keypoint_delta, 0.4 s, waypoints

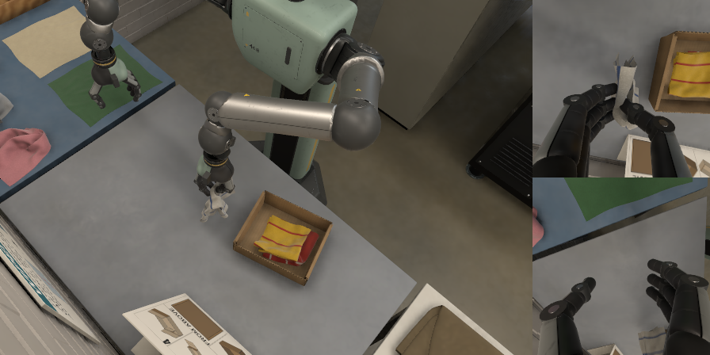R -352 1008 838, 0 100 0, 85 0 53, 76, tips 0 -47 145, 23 46 146, 0 46 146, -23 45 147. L -48 1036 568, 0 100 0, 88 0 -47, 0, tips 0 6 143, 23 -13 147, 0 -11 148, -23 -13 147. Base. Camera 1202, 7 86 50, 100 -8 0

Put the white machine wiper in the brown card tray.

R500500499504499503497500499i500500500r500500500 L644546441500501500499501500t500489494i500500500m500513495r500500500 B500500500
